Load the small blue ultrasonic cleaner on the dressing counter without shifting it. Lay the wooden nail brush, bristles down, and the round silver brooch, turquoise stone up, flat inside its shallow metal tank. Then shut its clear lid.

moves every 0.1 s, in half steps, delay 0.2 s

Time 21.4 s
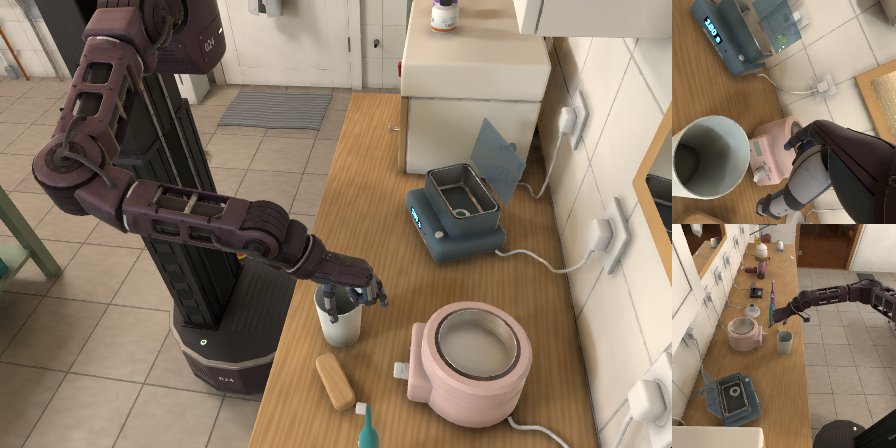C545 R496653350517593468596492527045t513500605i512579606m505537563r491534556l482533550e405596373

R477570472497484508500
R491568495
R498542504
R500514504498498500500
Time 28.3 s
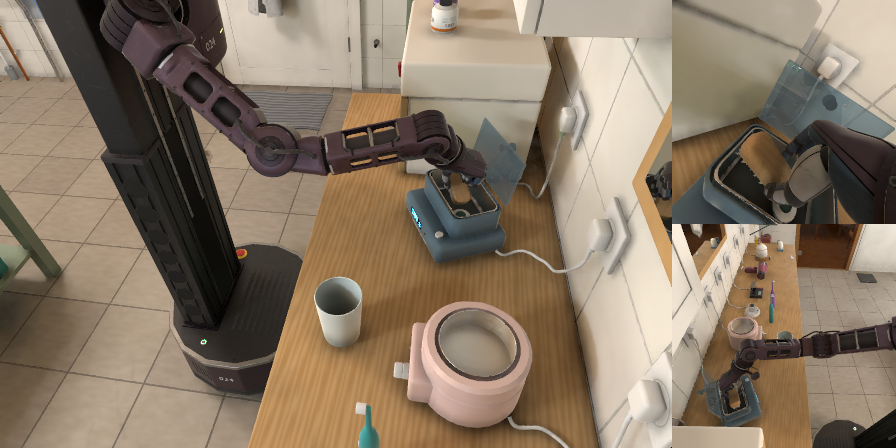C545 R551660432495598520597500524020t512516604i512558605m505538553r492534548l482535543e465622416

R498506504486500497500
R498502504475500494500
R498502504471500493500
R498502504471500493500
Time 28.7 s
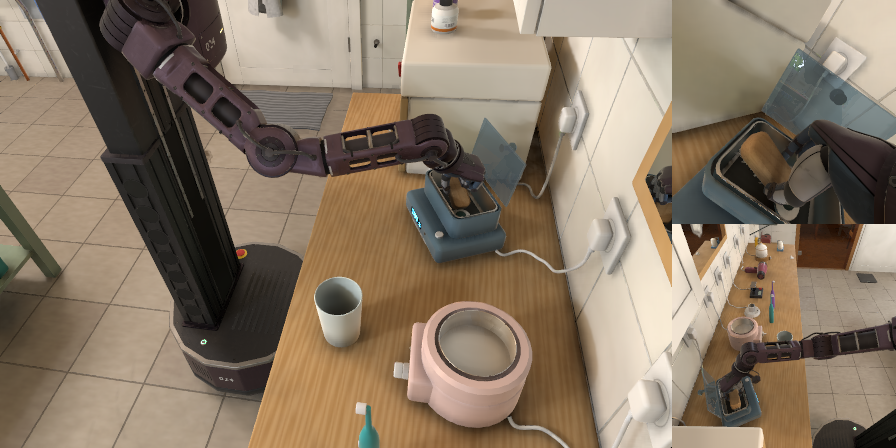C545 R551664432496599516597500524020t512516604i512558605m505538553r492534548l482535543e464623417

R498504504469500493500
R498506504469500493500
R496506504469500493500
R497506506469500493500
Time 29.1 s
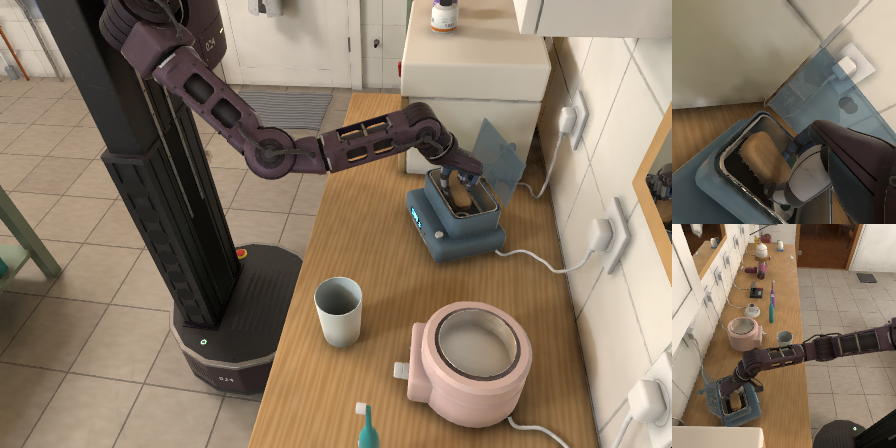C545 R551665431501600492597500524020t512516604i512558605m505538553r492534548l482535543e463625417

R497508510469500493500
R495510514471500493500
R495504513482500496500
hold
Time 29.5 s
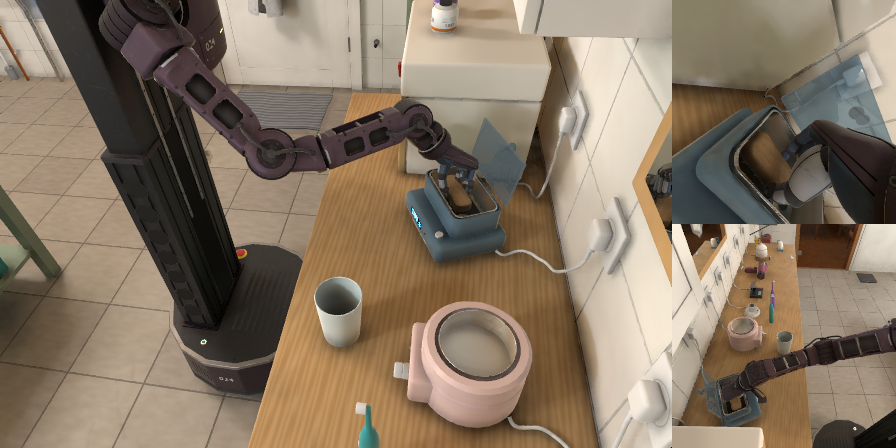C545 R551667432507595471597500524020t512516604i512558605m505538553r492534548l482535543e462627419

hold
hold
R500498502
Rt500515497i502485496r500501500
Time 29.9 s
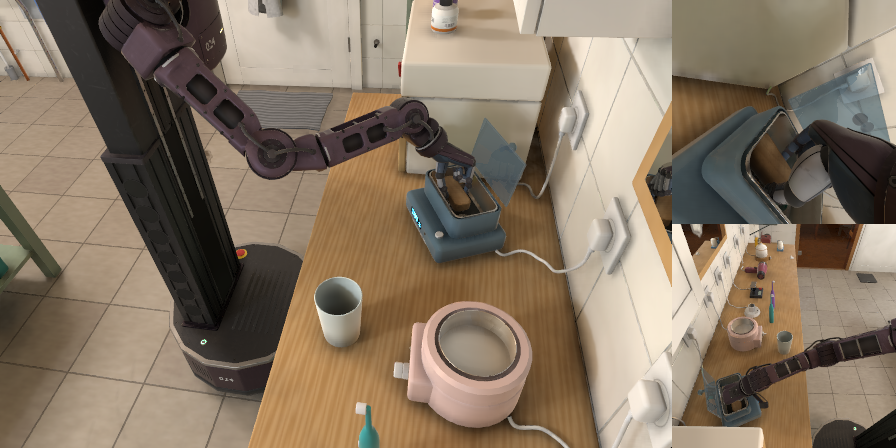C545 R550667432508594466597501524020t512516604i512558605m505538553r492534548l482535543e461628420

Rt500505499i501495499
R498498502t500499500i500501500r500499500
Rt500497500i500503500r500499500
Rt500496500i500504500
hold
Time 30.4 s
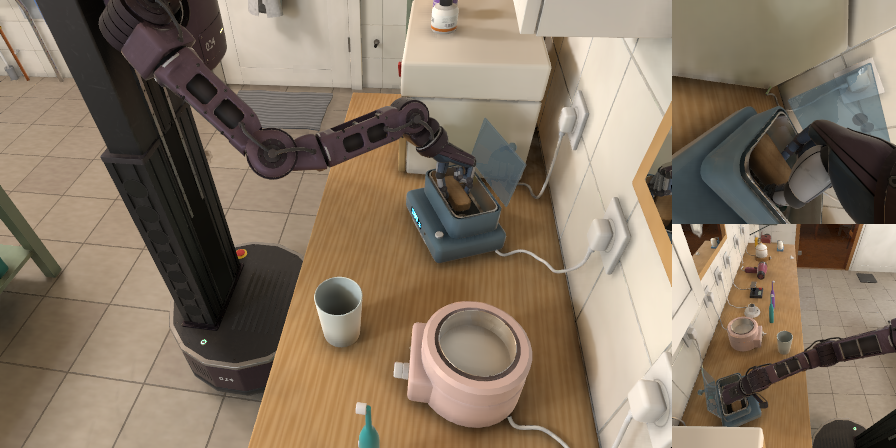C545 R551667432508594466597501524023t512514604i512560606m505538553r492534548l482535543e462628420

Rt500497500
Rt500497500i500501500
hold
R496498502t500497500
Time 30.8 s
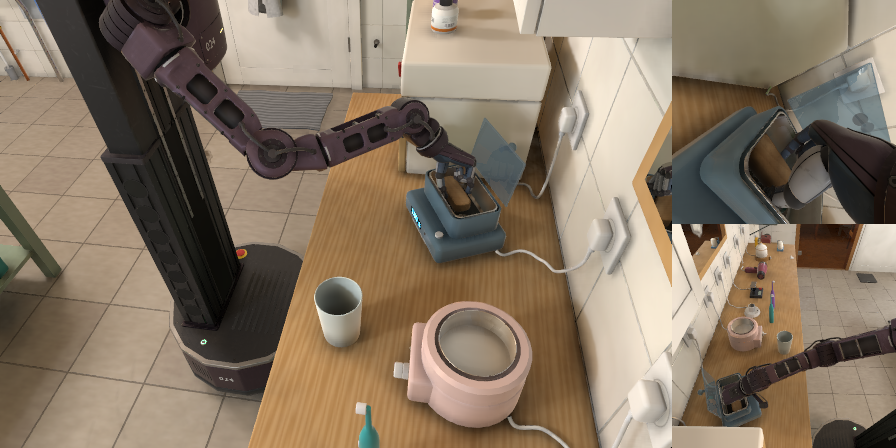C545 R551667432508594466597501524027t512512604i512563606m505538553r492534548l482535543e462628420

hold
R496496502t501497500
R496490502
R496476500t501497500
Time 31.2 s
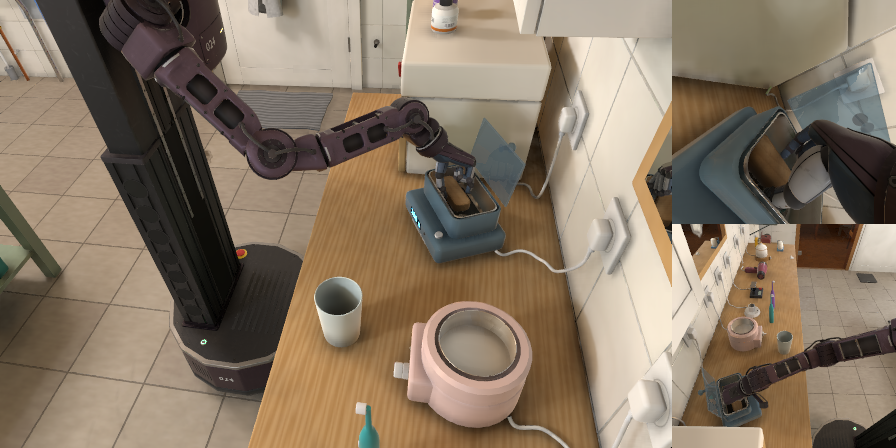C545 R551667432508594466597501524028t512511605i512564605m505538553r492534548l482535543e461628420

R498460500500500498500
R496446500501500494500
R496442500505500489500t499503500i500502500m500499504r500500503l500500501
R494448501510500483500t499504500m500498506r500499503l501498505
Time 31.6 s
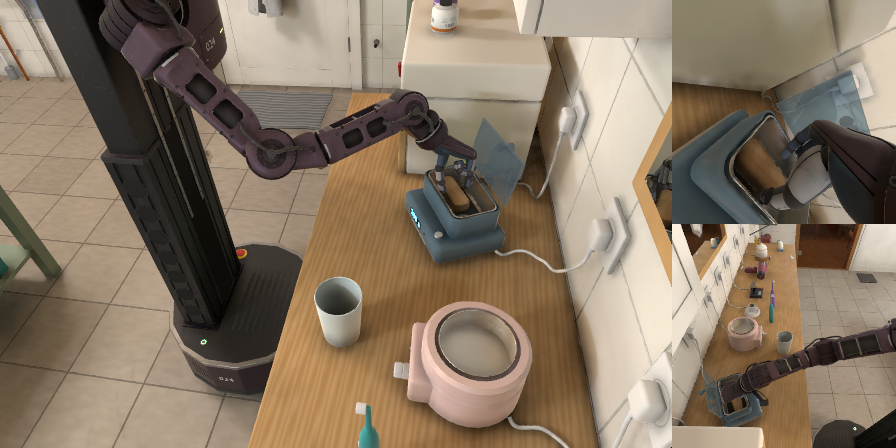C545 R550661432509594466597500524030t513508605i512564605m505538553r492534548l482535543e462627419

R492458499514500479500m500499507r500500506l500499503
R490468499514498479500t500503500m500500505
R490476499512498481500m500500504l500500501
R494486501507500487500m500500502r500500502
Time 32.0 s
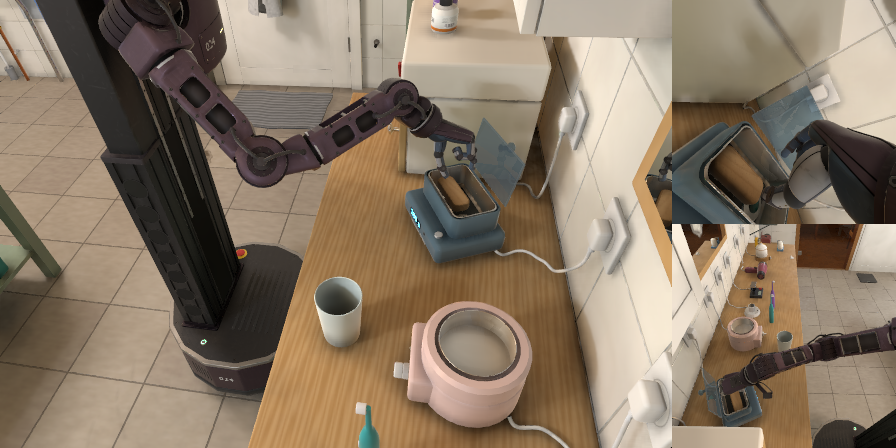C545 R550651432521594473596486523027t512512605i512565605m505536559r492533553l482533547e458628415

hold
Rl500500501
Rl500500501
Rl500500501
R500492504504500496500l501499502
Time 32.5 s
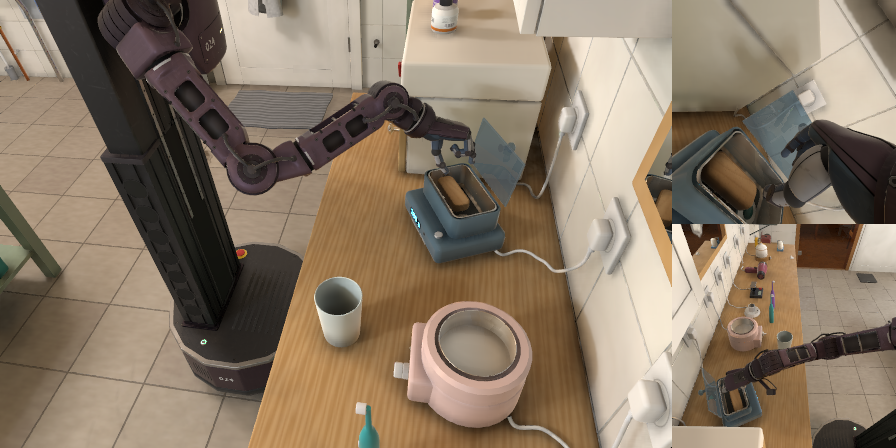C545 R549649432528593477595477523025t513513605i512566605m505536562r492534555l482533548e455630413

R507480509509500485500l500500501
R511468513514500477500l500500501
R514460517517498470500
R516456519519498468500
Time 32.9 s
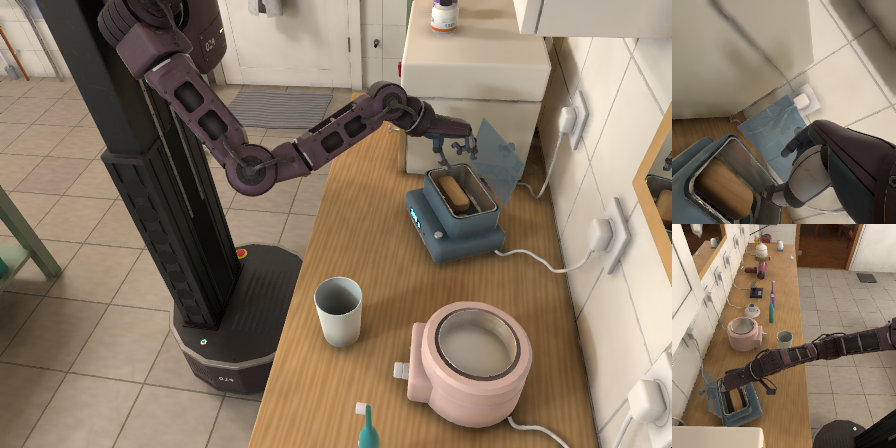C545 R550646433534592481593470522025t513513605i512566605m505536562r492534555l482533550e454630413

R518456520521500466500
R530462521519500470500
R546476524514500477500
R548496520509500485500
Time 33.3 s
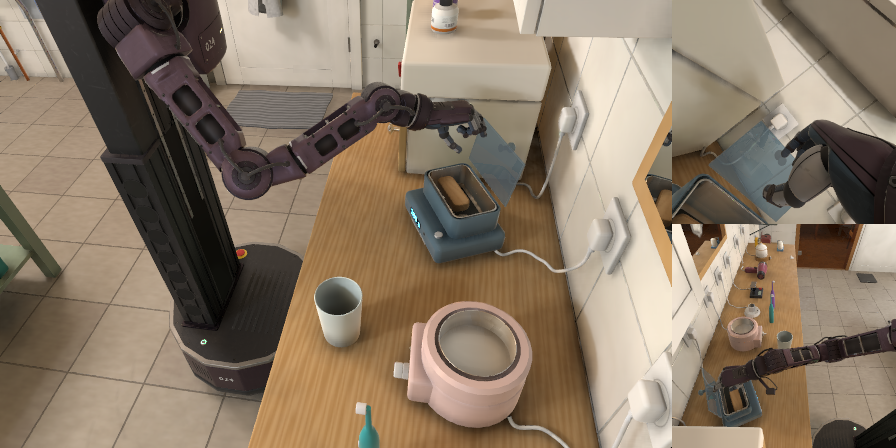C545 R555637437554584494583447516025t513513605i512566605m505536562r492534555l482533550e452633414

R536522515
R513530507
R488524499500500498500
R465512495
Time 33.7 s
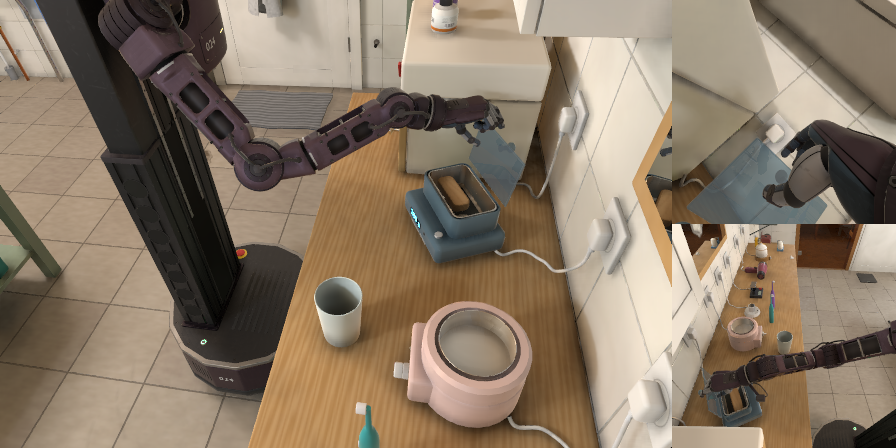C545 R564638440561579499579440513025t513513605i512566605m505536562r492534555l482533550e456633420

R447502491
R437502488
R434508486i501499500
R436518486i501498500
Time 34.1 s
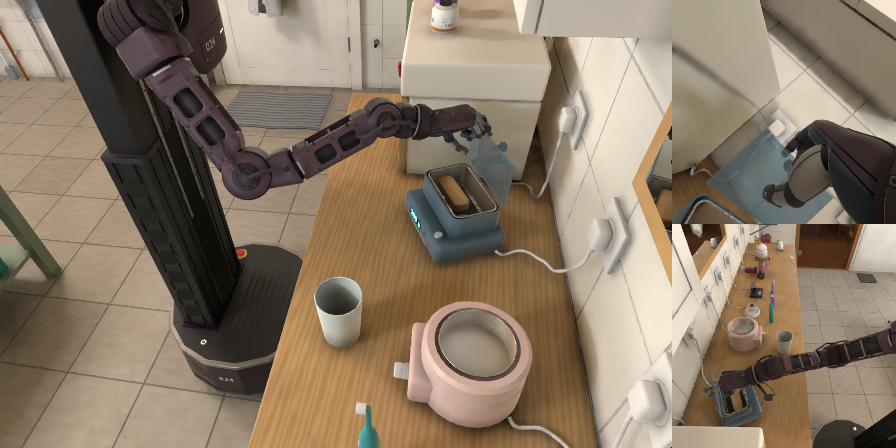C545 R556641438562579499578439513026t513513605i512566606m505536562r492534555l482533550e450636419

R437528488
R443536489
R449546491
R459548492
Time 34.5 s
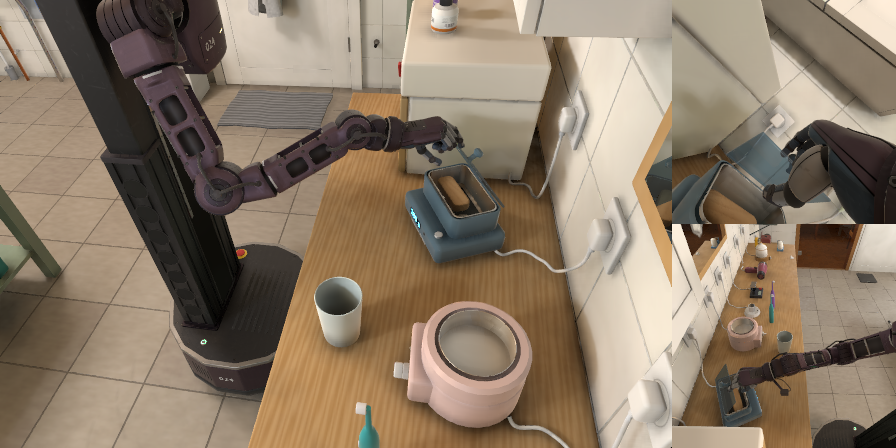C545 R543645435562579499578439513025t513513605i513565606m505536562r492534555l482533550e437641414

R469546495
R480544498i499500500
R486538499
R492528499
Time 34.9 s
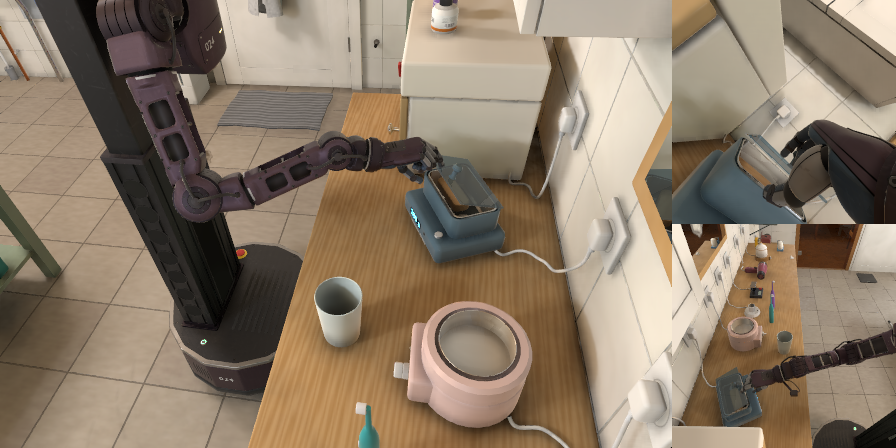C545 R535654433562579499578439513025t513513605i513565606m505536562r492534555l482533550e427644413

R494524501
R496520500
R498516502
R500512502
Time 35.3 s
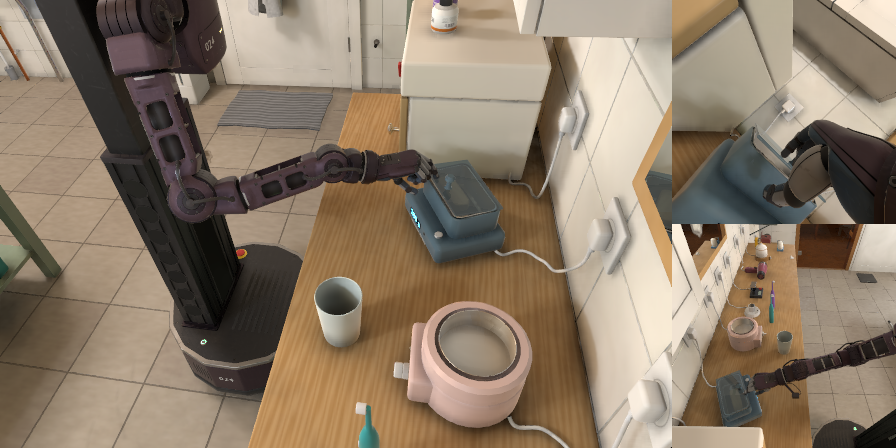C545 R533661433562579499578439513025t513513605i512565606m505536562r492534555l482533550e423645415

hold
hold
Ri501500500
hold
hold
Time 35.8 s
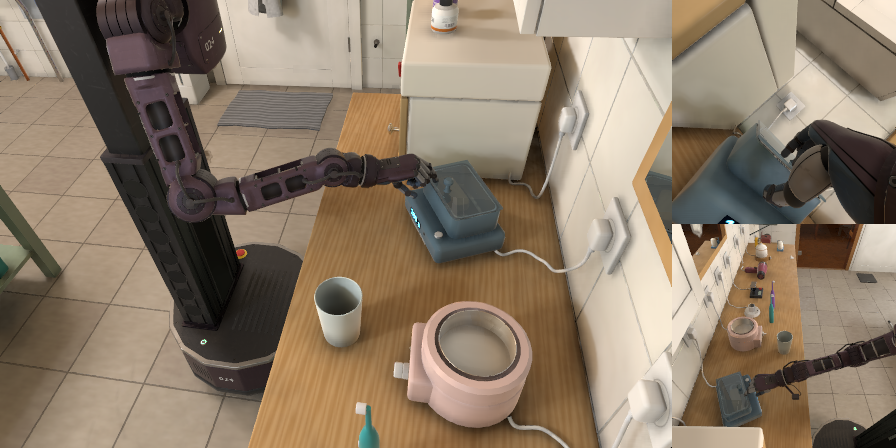C545 R533663433562579499578439513026t513513605i513566606m505536562r492534555l482533550e423646415

hold
hold
R502502502i500499500
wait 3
R498480502t500488500i500512500
R494458501t500485500i500518499
R478444498i500515499
R457444496i500505500
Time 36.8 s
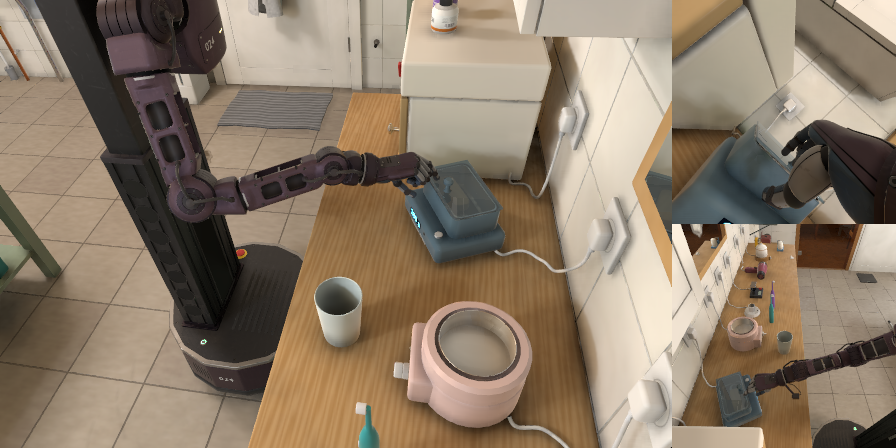C545 R533662433562579499578439513029t512511605i513568606m505536562r492534555l482533550e423645415

R443448495
R437454496t500499500
R444462497i500499500
R456472498
